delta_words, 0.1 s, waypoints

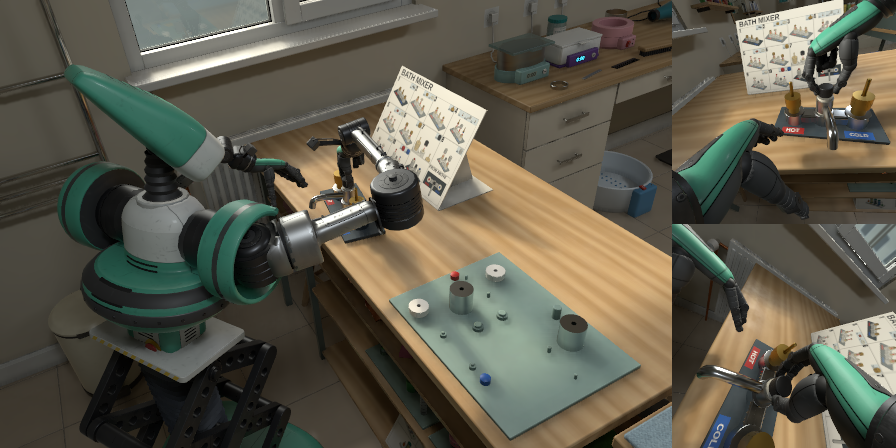R -47 814 1344, 0 100 0, -14 0 99, 23, tips 14 28 124, 24 65 125, 6 66 126, -9 41 57, -21 41 52. L -217 853 1362, 36 89 -29, -70 5 -72, 96, tips 15 12 123, 21 -106 124, 4 -106 125, -13 -107 122, -28 -104 102. Base. Camera 927, -6 58 81, 100 10 0

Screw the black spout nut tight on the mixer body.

R left 1 cw 36 close 15t502518495i499492498m500490497r500500500l500500500 L left 1 B500499500
